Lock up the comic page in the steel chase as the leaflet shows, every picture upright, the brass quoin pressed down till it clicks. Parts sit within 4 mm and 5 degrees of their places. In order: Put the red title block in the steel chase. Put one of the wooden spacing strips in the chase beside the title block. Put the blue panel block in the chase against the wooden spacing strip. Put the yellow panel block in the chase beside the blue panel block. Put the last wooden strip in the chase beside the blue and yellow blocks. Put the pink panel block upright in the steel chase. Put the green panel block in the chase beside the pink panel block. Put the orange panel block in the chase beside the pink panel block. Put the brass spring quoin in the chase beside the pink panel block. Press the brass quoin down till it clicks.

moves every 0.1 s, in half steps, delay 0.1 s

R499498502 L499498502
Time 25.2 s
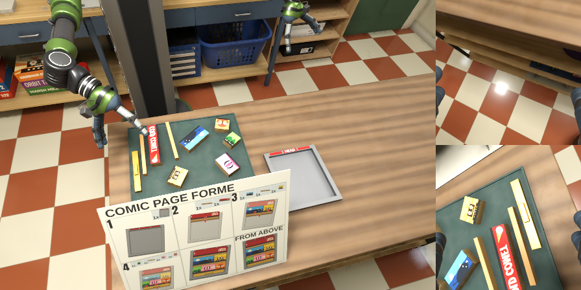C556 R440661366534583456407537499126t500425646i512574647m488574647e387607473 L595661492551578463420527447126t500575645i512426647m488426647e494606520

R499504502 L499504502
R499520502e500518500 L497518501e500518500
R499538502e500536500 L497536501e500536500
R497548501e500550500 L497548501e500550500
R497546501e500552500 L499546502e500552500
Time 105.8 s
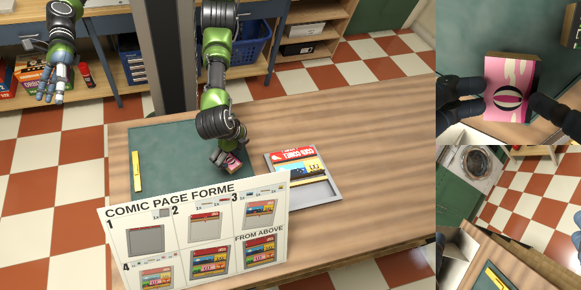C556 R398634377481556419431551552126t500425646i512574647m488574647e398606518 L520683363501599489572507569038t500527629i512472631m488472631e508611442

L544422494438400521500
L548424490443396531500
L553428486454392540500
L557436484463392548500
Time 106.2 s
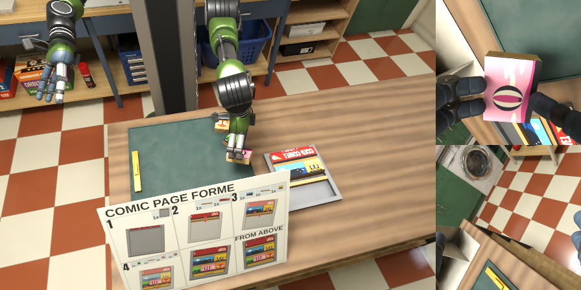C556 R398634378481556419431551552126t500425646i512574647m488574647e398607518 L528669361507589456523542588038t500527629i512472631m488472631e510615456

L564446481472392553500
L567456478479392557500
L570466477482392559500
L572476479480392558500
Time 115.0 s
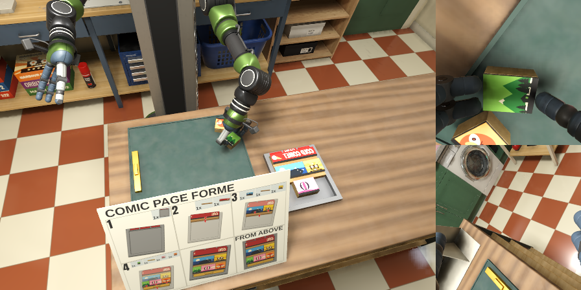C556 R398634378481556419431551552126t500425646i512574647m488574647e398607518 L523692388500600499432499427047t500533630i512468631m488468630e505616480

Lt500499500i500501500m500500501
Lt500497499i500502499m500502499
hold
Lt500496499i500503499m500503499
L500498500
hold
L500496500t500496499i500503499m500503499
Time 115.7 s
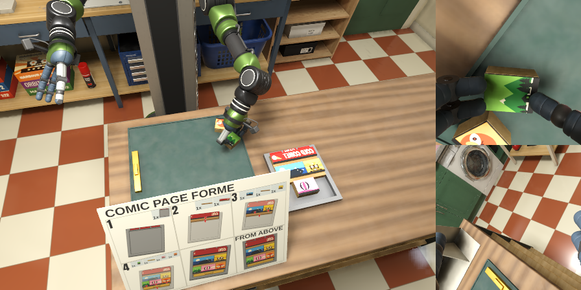C556 R398634378481556419431551552126t500425646i512574647m488574647e398607518 L523691389500600499432499427038t500528628i512472630m488472630e505616480

L500486500i500504499m500504499
L500468500t500495498
L510450492483492497500t500494498i500505499m500505499
L526436476458482493500
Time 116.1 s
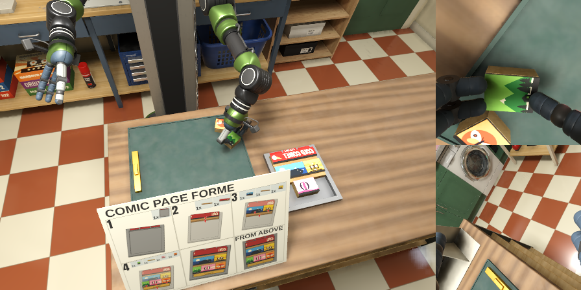C556 R398634377481556419431551552126t500425646i512574647m488574647e398607518 L524689388500600499432499427038t500528629i512473630m488473630e505616480

L547434454435466491500t500493497i500506498m500506498
L568436431425454492500
L585450416432444496500t500491497i500507498
L595468406444438503500
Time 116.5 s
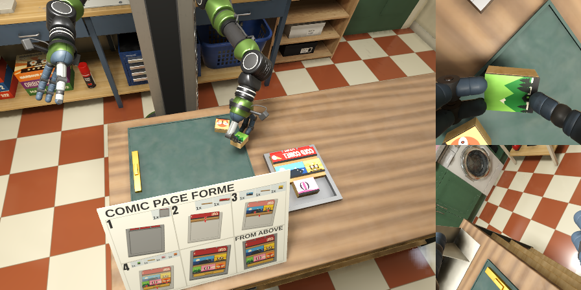C556 R398634378481556419431551552126t500425646i512574647m488574647e398607518 L530678380506595469444478420038t500528629i512473630m488473630e501615488

L601486398462436512500t500490496m500507498
L601498393480438521500t500489495i500508497m500508497
L596506394499444525500
L586512403518450528500
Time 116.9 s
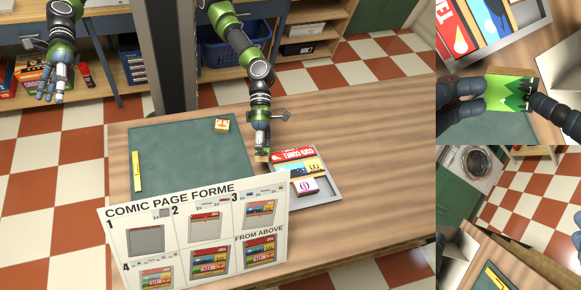C556 R398634378481556419431551552126t500425646i512574647m488574647e398607518 L547674363517585450477454414038t500527629i512473631m488473631e504616481

L577514409530456528500
L571526419545460530500
L564538427557464533500
L548538449557472530500
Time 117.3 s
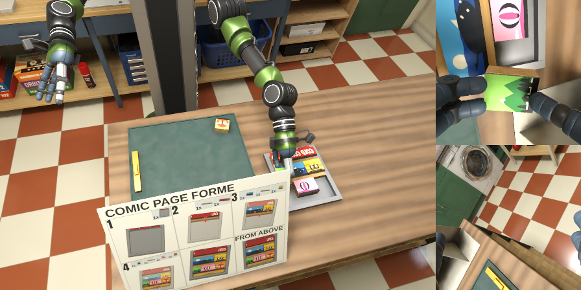C556 R398634377481556419431551552126t500425646i512574647m488574647e398607518 L561678347513594468509467406038t500527629i512473631m488473631e516615457

L527530472546482521500
L509518494528490512500
L501506503513496506500
hold
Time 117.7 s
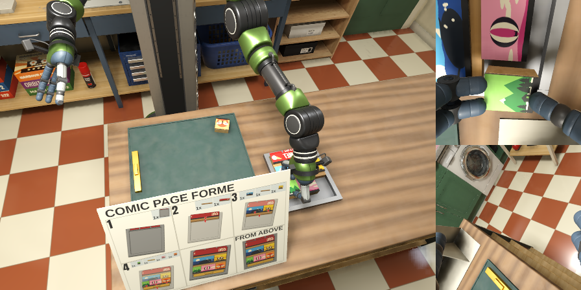C556 R398634377481556419431551552126t500425646i512574647m488574647e398606518 L567685340501600497524497403038t500527629i512473631m488473631e527606434

L498496503
hold
hold
hold
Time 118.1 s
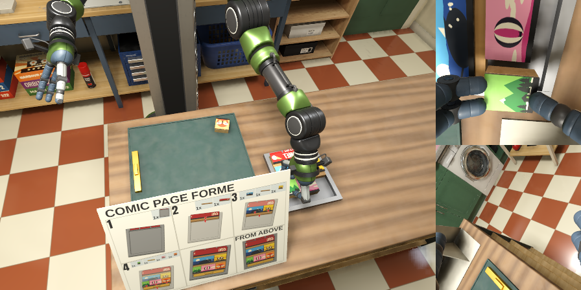C556 R398634378481556419431551552126t500425646i512574647m488574647e398606518 L567685341500600499524499403038t500527629i512473631m488473631e527605433

hold
L497498501
hold
hold
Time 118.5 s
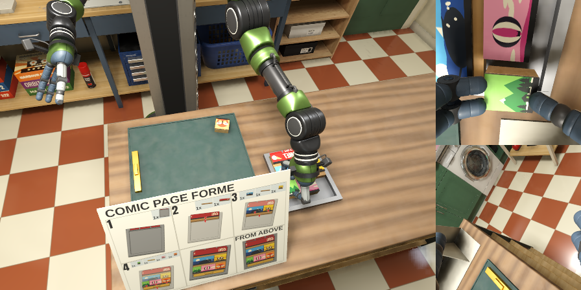C556 R398634377481556419431551552126t500425646i512574647m488574647e398606518 L567685340500600499524499403038t500527629i512473631m488473631e527605433

hold
L500504504
L499508506499498497500
L500512507
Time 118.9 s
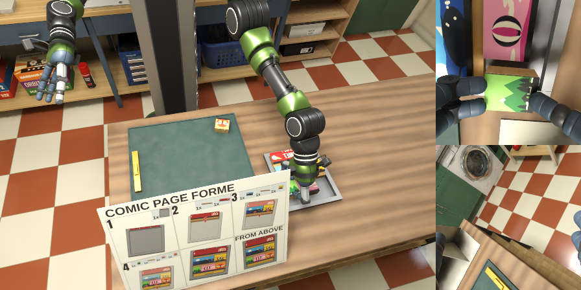C556 R398634377481556419431551552126t500425646i512574647m488574647e398606518 L567686340500600499524499403038t500527629i512473631m488473631e527605433

L500512504
L502508504
L505504503
L505502503
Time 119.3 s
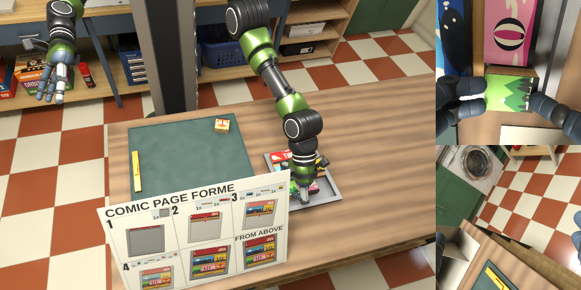C556 R398634377481556419431551552126t500425646i512574647m488574647e398606518 L567688341501600499525499403038t500527629i512473631m488473631e527605433

L505500503
L503504502
L501508503
L499512502
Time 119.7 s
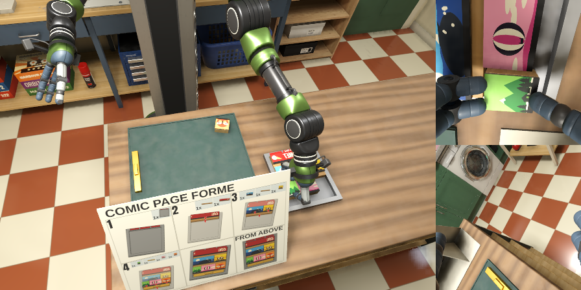C556 R398634377481556419431551552126t500425646i512574647m488574647e398606518 L568689341501600499525499403038t500527629i512473631m488473631e528605432

L498514503
L499512502
L499510502
L497504505
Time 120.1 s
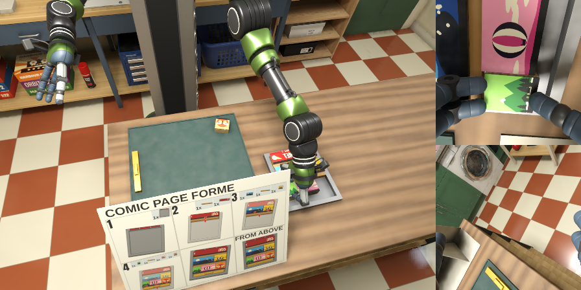C556 R398634377481556419431551552126t500425646i512574647m488574647e398606518 L568691341501600499525499403038t500527629i512473631m488473631e528604431

L496500510
L495498511
L496498510
hold
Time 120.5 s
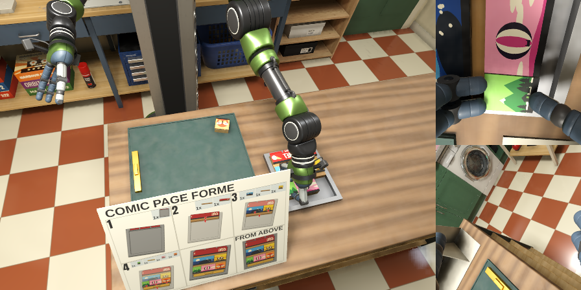C556 R398634377481556419431551552126t500425646i512574647m488574647e398606518 L568692342501600499525499403038t500527629i512473631m488473631e528605432

hold
hold
L500498504t500495498i500504499m500504499
L500496504t500499500i500501500m500501500
L500494504t500502500i500498500m500498500
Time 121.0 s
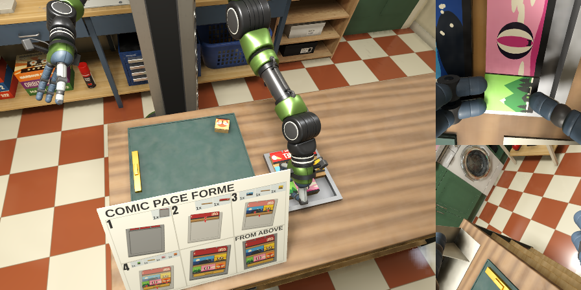C556 R398634377481556419431551552126t500425646i512574647m488574647e398606518 L568692342501600499525499403038t500528629i512473631m488473631e528605433

L498492503t500503500i500496500m500496500
L498490503t500504500i500495500m500495500
L498484503498502499500
L492474509492504498500t500503500
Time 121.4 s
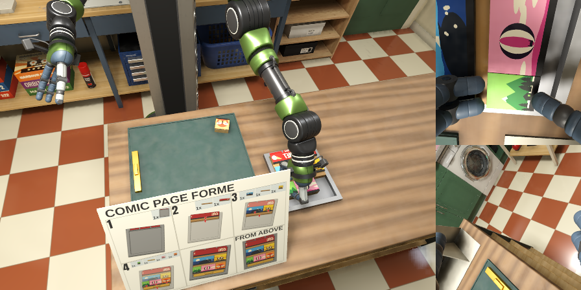C556 R398634377481556419431551552126t500425646i512574647m488574647e398606518 L568691343501600499525499403044t500531629i512470631m488470631e527605433

L483464520484508492500
L460458546468522483500
L438454570451536472500
L419454593448552466500
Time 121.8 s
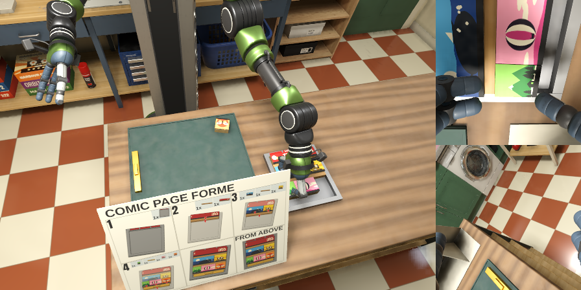C556 R398634377481556419431551552126t500425646i512574647m488574647e398606518 L565686345505599490520489403048t500533629i512468631m488468631e523610443

L407452605453562462500
L398452604468572461500
L389458596481582462500
L379466583496592465500
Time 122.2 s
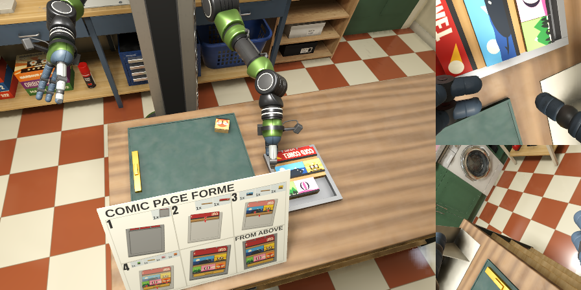C556 R398634378481556419431551552126t500425646i512574647m488574647e398606518 L551678362516590461481464409048t500533629i512468631m488468631e507617475

L367474571507598466500
L360480545508602465500
L357482515500604465500
L372482475492596467500
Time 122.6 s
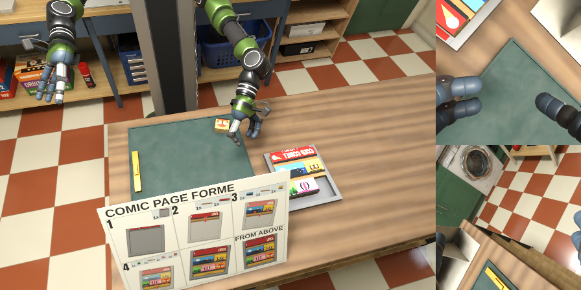C556 R398634378481556419431551552126t500425646i512574647m488574647e398607518 L532673373512588453435471430048t500533629i512468631m488468631e501615490

L393482441489582472500
L423486431489560479500
L446488439490540487500
L469492462493522493500
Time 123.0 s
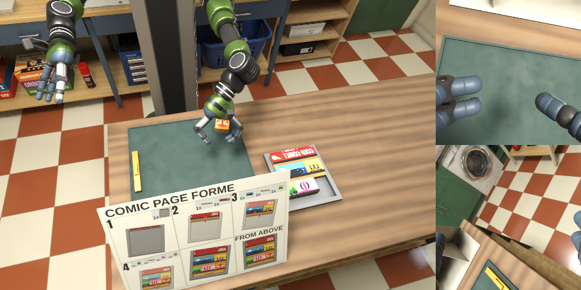C556 R398634378481556419431551552126t500425646i512574647m488574647e398607518 L509670367501584445403488479048t500533629i512468631m488468631e505616484

L485496482
hold
hold
hold
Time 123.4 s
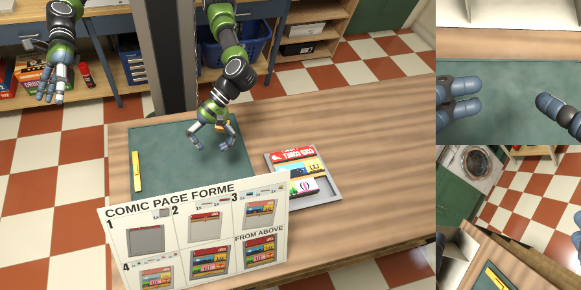C556 R398634377481556419431551552126t500425646i512574647m488574647e398607518 L505669362499582443401491489048t500533629i512468631m488468631e507616480

hold
hold
B500501500
B497507500
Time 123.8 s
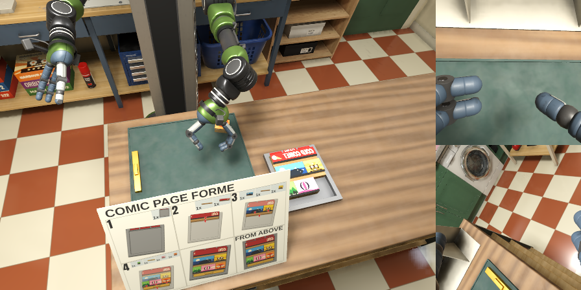C556 R398634377481556419431551552126t500425646i512574647m488574647e398607518 L505669362499582443401490489048t500533629i512468631m488468631e507616480

L501498503 B494518500
B490530500
B486540500
B483548500
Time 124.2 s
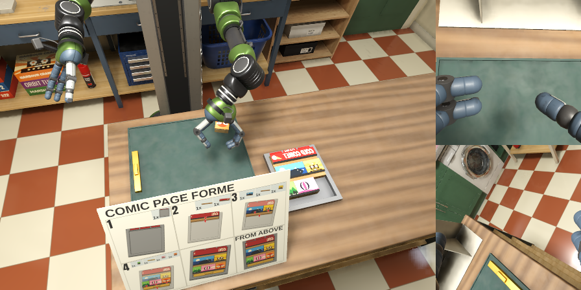C556 R406634380481556419432552552126t500425646i512574647m488574647e405606520 L513669364499582443401491489048t500533629i512468631m488468631e513616482

B481554500
B479559500
B478561500
B478561499
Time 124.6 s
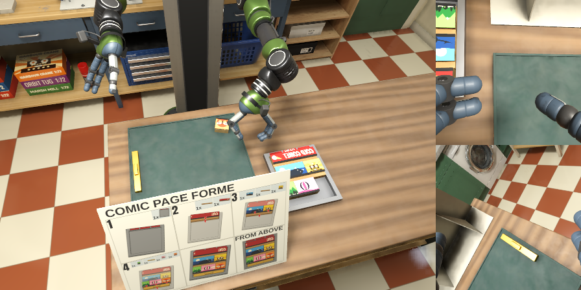C556 R432634389481556419431551552126t500425646i512574647m488574647e428606528 L539669373499582443401490489048t500533629i512468631m488468631e537616490

B479559499
B481555500
B483549500
B485541500
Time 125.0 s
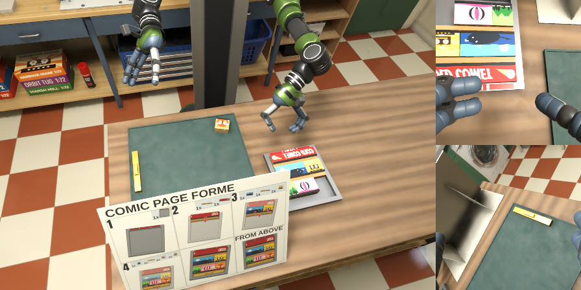C556 R457634397481556419431551552126t500425646i512574647m488574647e454607536 L564669382498582443401490489048t500533629i512468631m488468631e562616499

B489532500
B493522500
B496510500
hold
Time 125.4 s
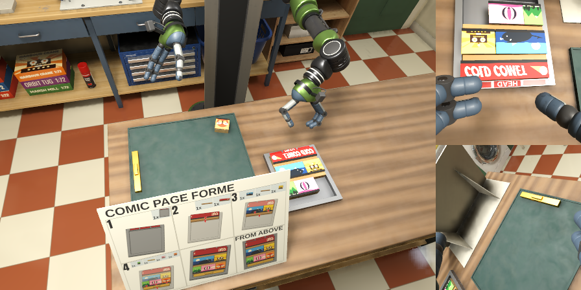C556 R469634402481556419431551552126t500425646i512574647m488574647e469607541 L576669386498582443401490489048t500533629i512468631m488468631e577616503

hold
hold
hold
hold
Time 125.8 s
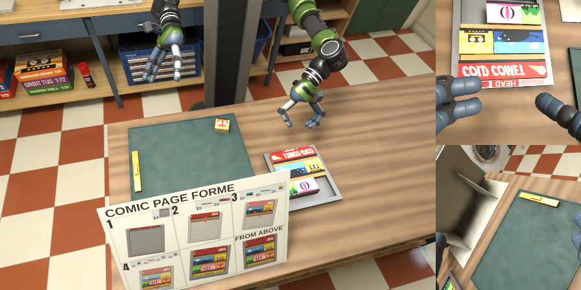C556 R468634401481556419432551552126t500425646i512574647m488574647e470607542 L575669386499582443401491489048t500533629i512468631m488468631e578616504

L486500508502510497500
L461500514504524490500
L424502524505548480500
L397504533503568472500
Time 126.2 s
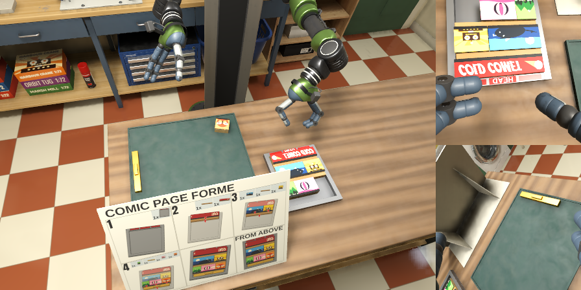C556 R469634402481556419431551552126t500425646i512574647m488574647e470607542 L572669387497583444400494497048t500533629i512468631m488468631e578616504

L377508540498588461500
L368514543492600455500
L367516545488608450500
L367518545489610449500
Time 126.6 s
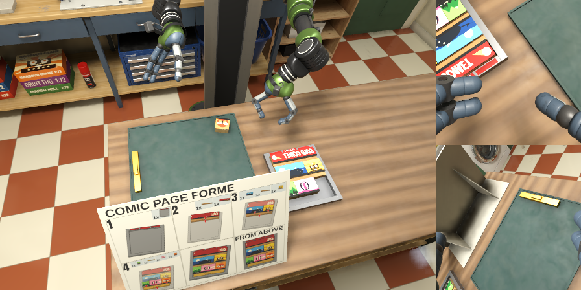C556 R469634401481556419431551552126t500425646i512574647m488574647e470607542 L551671394488584446414518547048t500533629i512468631m488468631e579616501

L365516544496608446500
L364518541505606442500
L372518536517594442500
L387520531526580446500
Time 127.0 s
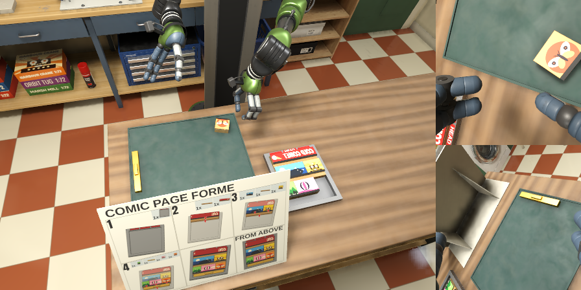C556 R469634402481556419431551552126t500425646i512574647m488574647e470607542 L527674401484587454469540587048t500533629i512468631m488468631e577616493

L424526521532556456500
L460528511529532468500
L488522504520514482500
L498510503
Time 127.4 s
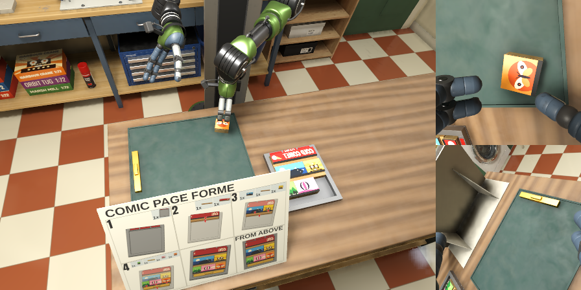C556 R469634401481556419431551552126t500425646i512574647m488574647e470607542 L515679405496596473508527596048t500533629i512468631m488468631e564613476

hold
L502498504500500500500
hold
L502502501500500500500
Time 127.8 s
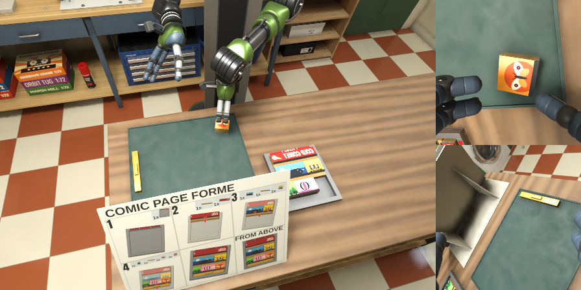C556 R469634402481556419431551552126t500425646i512574647m488574647e470606542 L515680405497597476510524597048t500533629i512468631m488468631e562612473

L500508500507500500500
L501516498513500498500
L501524498523500497500
L501532498528500496500
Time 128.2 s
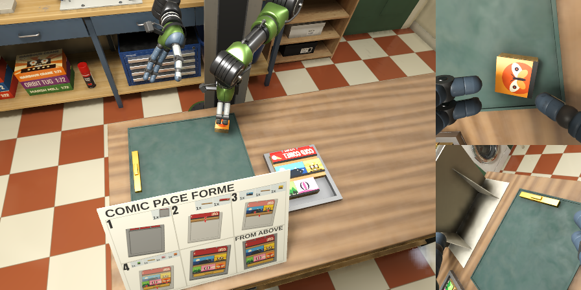C556 R469634401481556419431551552126t500425646i512574647m488574647e470607542 L515682405498598481510519598048t500533629i512468631m488468631e561611471

L501536498530498497500
L503538499527498498500
L502532501
L501526503509500501500
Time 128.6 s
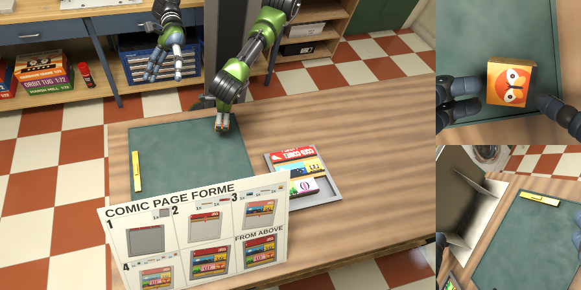C556 R469634401481556419431551552126t500425646i512574647m488574647e470607542 L515689405500600498509502600048t500533629i512468631m488468631e556606460

hold
hold
hold
hold
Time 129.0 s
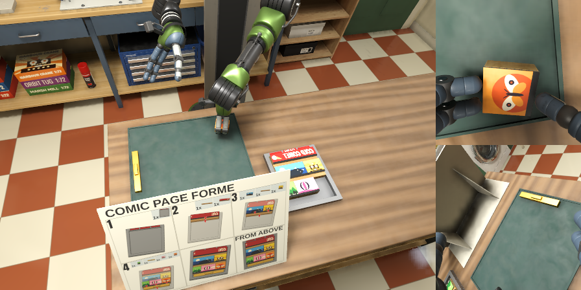C556 R469634402481556419431551552126t500425646i512574647m488574647e470606542 L515691405500600500509500600048t500533629i512468631m488468631e554603456

L502500501t500496500i500504500m500504500
Lt500495500i500505500m500505500
Li500505500m500505500
Lt500495500i500505500m500505500
Lt500495500i500499500m500499500
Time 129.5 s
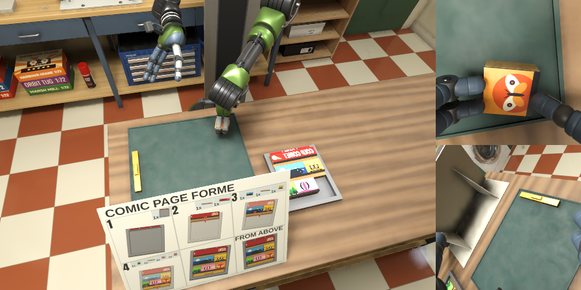C556 R469634401481556419431551552126t500425646i512574647m488574647e470606542 L515691405500600500509500600041t500530629i512472631m488472631e554603456

Li500499500m500499500
Lt500499500i500502499m500502499
Lt500497498i500507498m500507498
Lt500493497i500510497m500510497
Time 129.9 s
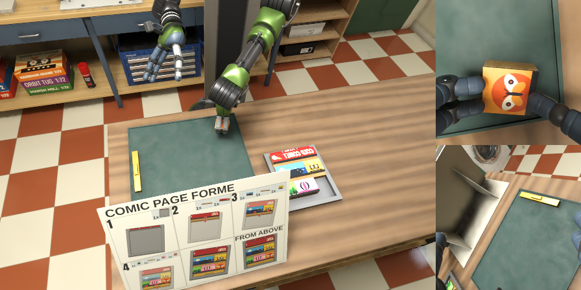C556 R469634401481556419431551552126t500425646i512574647m488574647e470606542 L515691405500600500509500600038t500526629i512471631m488471631e554603456

Lt500490496i500510497m500510497
Li500509497m500509497
hold
L501498503
L501496503
L501492503497500501500
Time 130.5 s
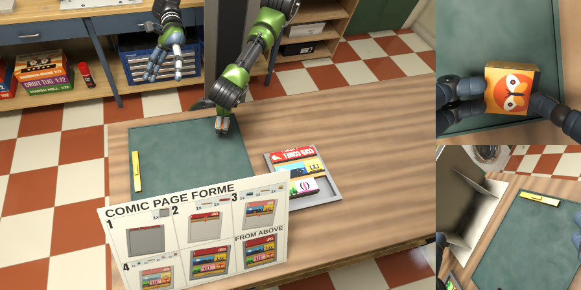C556 R469634401481556419431551552126t500425646i512574647m488574647e470607542 L515691405500600500509500600038t500528629i512473631m488473631e554603456

L503478502489500507500
L508460502476498516500
L533442499464482525500
L564430495457462532500
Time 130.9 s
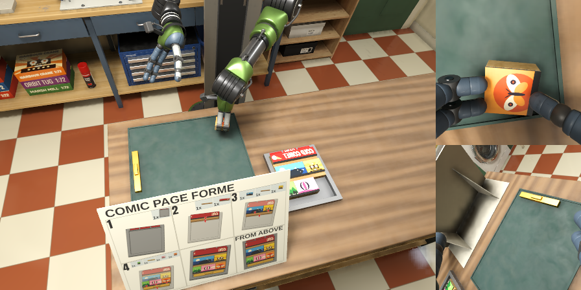C556 R469634401481556419431551552126t500425646i512574647m488574647e470606542 L515688405496600494509506599038t500528629i512473631m488473631e558607462

L600430486453436542500
L621436478455416547500
L633442474466402547500
L638446470482396545500
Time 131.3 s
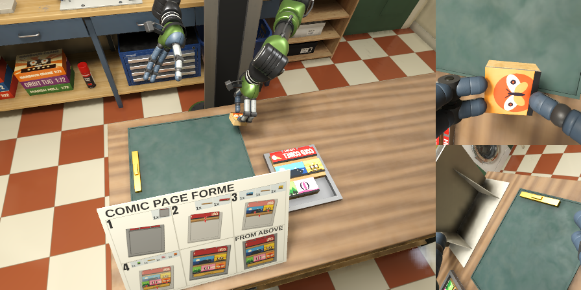C556 R469634402481556419431551552126t500425646i512574647m488574647e470606542 L532675401480590461466531589038t500528629i512473631m488473631e574616485

L638450467495394542500
L639454465504392540500
L637458464506394539500
L638460467508398537500
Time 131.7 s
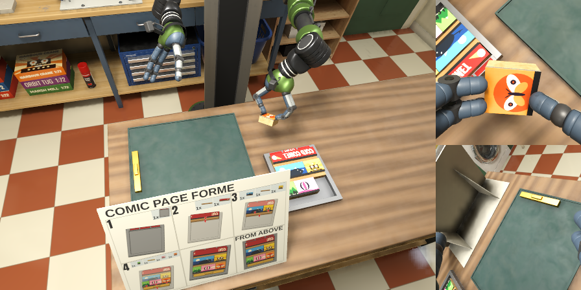C556 R469634401481556419431551552126t500425646i512574647m488574647e470607542 L556667394488585448414517548038t500528629i512473631m488473631e579617500

L629462469501410533500
L614468474494424529500
L590476480490446520500
L562484487490464513500
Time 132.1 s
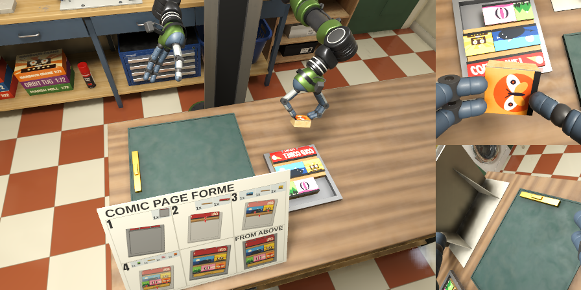C556 R469634401481556419431551552126t500425646i512574647m488574647e470607542 L578661389499584445400497498038t500528629i512473631m488473631e578616503

L535490493492480505500
hold
hold
hold
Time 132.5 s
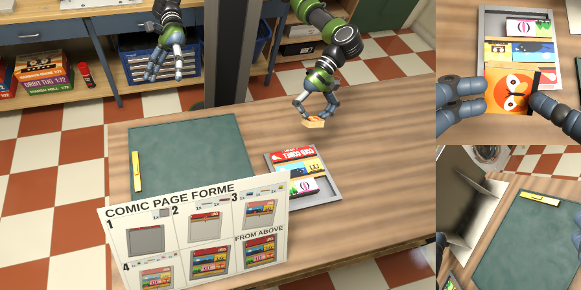C556 R469634401481556419431551552126t500425646i512574647m488574647e470607542 L584659387502582442401493486038t500528629i512473631m488473631e577616505

hold
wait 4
B501496500
B505488500
L494498501 B509476500
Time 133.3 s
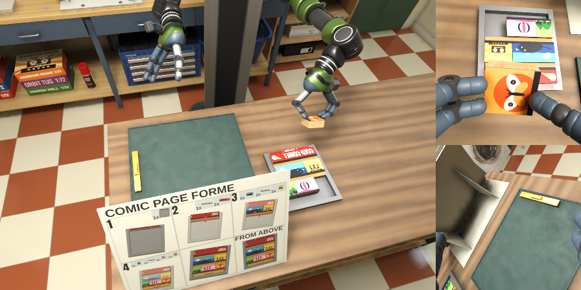C556 R469634401481556419431551552126t500425646i512574647m488574647e469607542 L584659387503582442401493486038t500528629i512473631m488473631e576616505

B513464500
L488498497501500498500 B517454500
B521447500
B522443500
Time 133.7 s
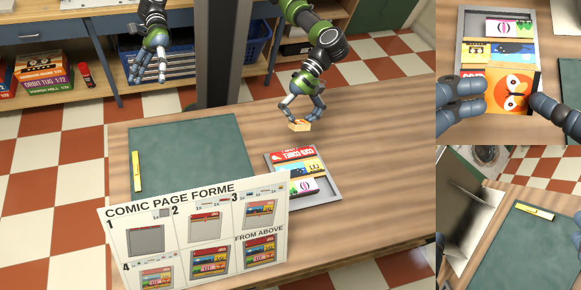C556 R455634397481556419431551552126t500425646i512574647m488574647e455607537 L570659382502582442401493486038t500528629i512473631m488473631e562616500

B522442500
B521443500
B520448499
B517455499
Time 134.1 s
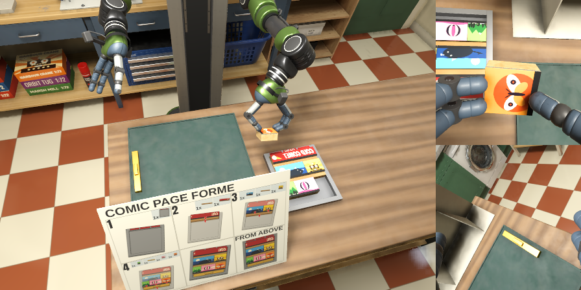C556 R428634387481556419431551552126t500425646i512574647m488574647e430607527 L544659373503582442401493486038t500528629i512473631m488473631e537616491

B513465500
L505500503 B509476500
B504489500
hold
